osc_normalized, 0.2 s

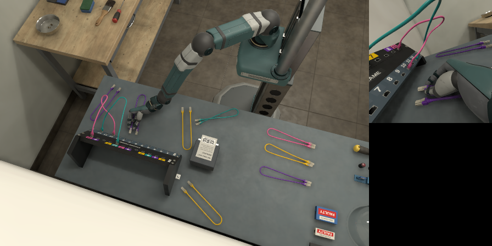R 591 574 857, 9 91 -41, 99 -11 -2, 0, tips 9 37 125, 17 57 127, 7 45 62. Base. Camera 117 934 2090, 16 -35 -93, -95 -30 -5

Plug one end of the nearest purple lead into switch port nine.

[0.000, 0.000, 0.000, 0.000, 0.000, 0.000, 1.00, -0.001, -0.020, 0.009, -0.004, 0.022, 0.010, 0.000, 0.000, 0.000, 0.000, 0.000, 0.000]
